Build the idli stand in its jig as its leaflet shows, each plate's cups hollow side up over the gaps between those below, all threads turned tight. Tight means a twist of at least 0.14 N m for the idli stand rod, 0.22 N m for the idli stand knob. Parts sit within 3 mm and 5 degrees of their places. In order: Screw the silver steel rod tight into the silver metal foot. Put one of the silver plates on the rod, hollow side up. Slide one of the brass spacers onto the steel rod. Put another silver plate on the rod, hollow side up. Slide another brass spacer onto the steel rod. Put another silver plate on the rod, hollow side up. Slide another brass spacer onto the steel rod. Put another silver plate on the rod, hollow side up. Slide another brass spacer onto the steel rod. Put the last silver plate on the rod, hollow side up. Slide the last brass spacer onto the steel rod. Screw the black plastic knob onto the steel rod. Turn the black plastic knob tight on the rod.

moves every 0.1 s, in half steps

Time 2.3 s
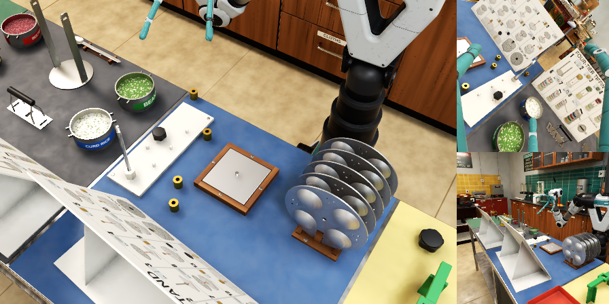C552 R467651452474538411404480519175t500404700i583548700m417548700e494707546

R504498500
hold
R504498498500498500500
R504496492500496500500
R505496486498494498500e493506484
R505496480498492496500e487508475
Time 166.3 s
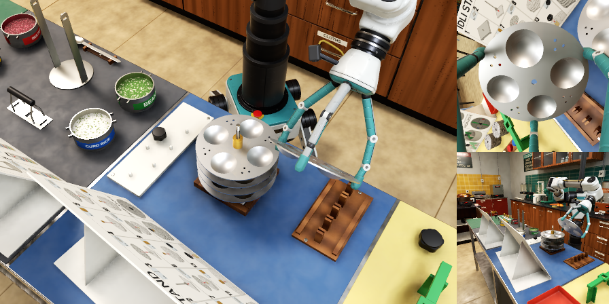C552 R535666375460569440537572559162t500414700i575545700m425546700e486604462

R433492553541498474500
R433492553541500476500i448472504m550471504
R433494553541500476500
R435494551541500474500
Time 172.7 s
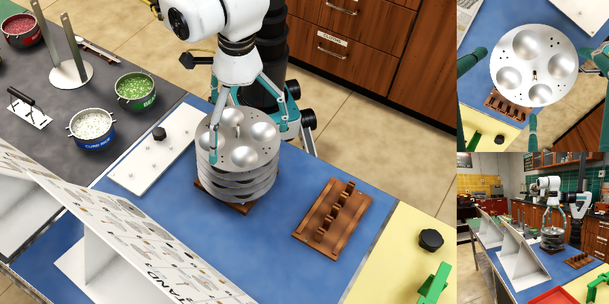C552 R504672402501600501550498587158t500415700i574543700m426543700e446616468

R401460483494486498500t500511500i491494500m509495500
R377482478494486498500t500511500i491495500m509495500
R371492476494486498500t500511500i490495500m509495500e442508533
R369496478494486498500t500511500i490495500m509495500e446508531
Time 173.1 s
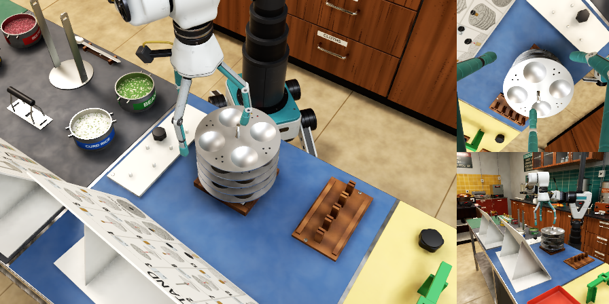C552 R486668398503600498543500590129t500430700i562536700m438536700e437616473

R369498478494486498500t500511500i490494500m509495500e453506530
R369500478494486498500t500511500i490494500m509495500e459514524
R371500478494486498500t500511500i490494500m509494500e465512522
R371500478494486500500t500511500i490494500m509494500
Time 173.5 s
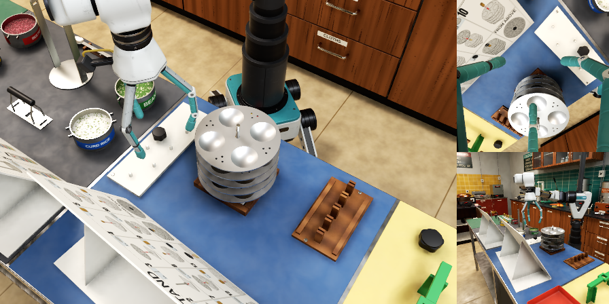C552 R467668394505600496536502593103t500443700i550529700m449530700e429617478

R369500478494486500500t500511500i490494500m509494500
R369498478494484500500t500512500i490494500m510494500
R371502478494486498500t500512500i490494500m510494500
R373510478494486498500t500512500i489494500m511494500
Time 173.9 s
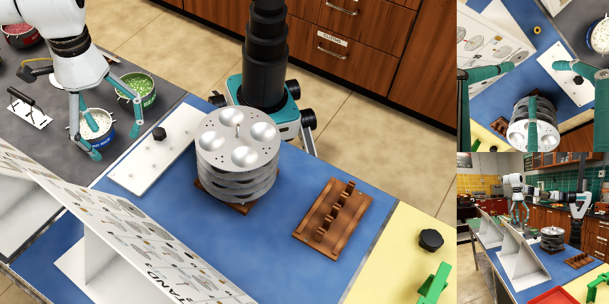C552 R443668389507600493527504596069t500461700i535520700m463521700e426619481

R397536483494488500500t500513500i489494500m511494500
R432572489t500506500i491495500m511494500
R468604496t500505500m505497500
R490622500t500502499i498499499m502499499
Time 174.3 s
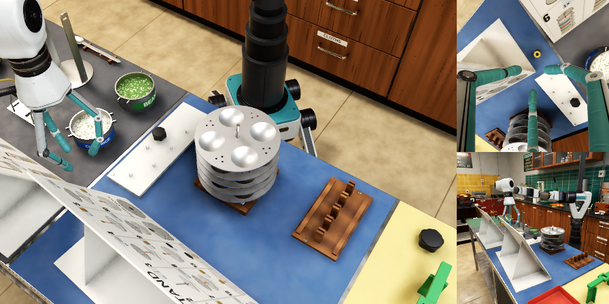C552 R429678386508599492522506597042t500473700i523513700m475514700e424623481

R500626502t500507498i494496498m507496498
R502624502t500501500i499500500m503499500
R504606502t500498501
R504584502t500497501
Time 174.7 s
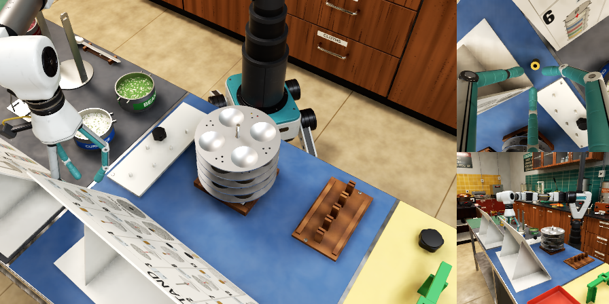C552 R429699386508599492522506597036t500475700i521513699m479513700e422632482

R504554504i501500500m499500500
hold
hold
R502500502
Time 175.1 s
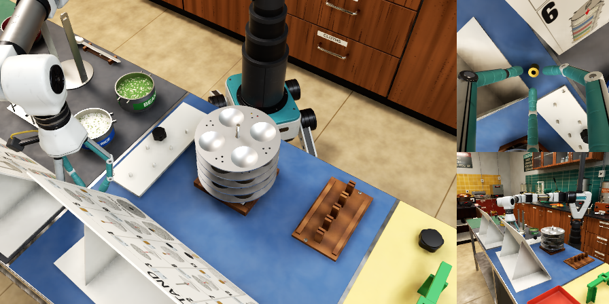C552 R429706386508599491522507597038t500475700i522513699m478513700e421634483

hold
hold
R504514504t500503500i498499500m503498500
R504532504t500504499i497498499m504498499
